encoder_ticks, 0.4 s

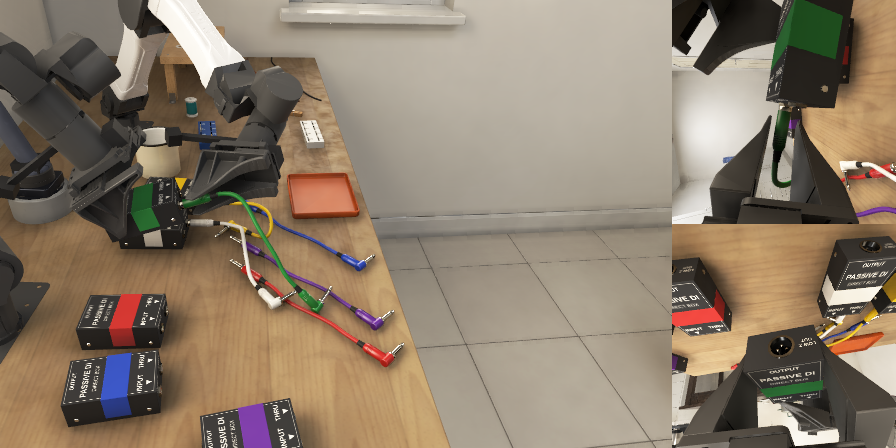R joints 44 -40 135 56 105 28, 211 -189 116, 53 14 -84, -21 98 3, 65. L joints 44 37 86 -4 33 57, 319 -182 141, -25 -93 -27, 19 23 -95, 27. Camera 481 -829 548, 5 83 -56, 100 -2 5
2548,1592,3582,2682,3246,2369,65,2554,2471,3031,2008,2424,2696,27

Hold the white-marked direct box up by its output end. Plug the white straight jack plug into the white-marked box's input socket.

2547,1595,3582,2683,3244,2369,55,2534,2455,3045,2037,2405,2669,27
